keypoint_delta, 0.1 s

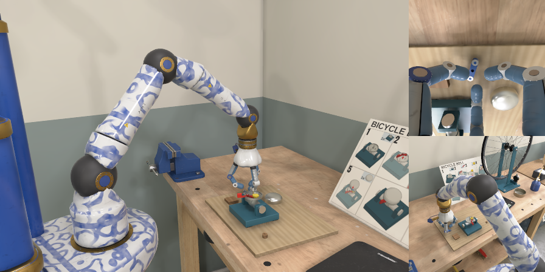R 127 490 1064, 0 100 0, 99 0 -16, 24, tips 0 -20 133, 18 10 132, -17 10 133. Base. Camera 527, -1 27 96, 100 4 0

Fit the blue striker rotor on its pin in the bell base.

R498506499500499493501499505t500500500i500500500m500500500
